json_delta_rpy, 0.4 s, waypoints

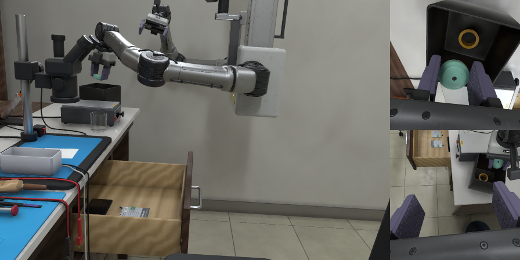R 462 -81 556, 13 81 -56, 97 2 25, 94. L 651 91 380, 21 -7 -98, -93 30 -22, 39. Base. Camera 259 1511 565, -1 -96 -27, -100 -1 6

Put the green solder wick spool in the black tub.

{"right": {"position": {"x": 0.0, "y": -0.1, "z": 0.0}}, "left": {"position": {"x": -3.4, "y": 2.2, "z": -46.3}, "rotation": {"roll": -3.8, "pitch": 10.5, "yaw": -1.1}, "grip": 0.30}}
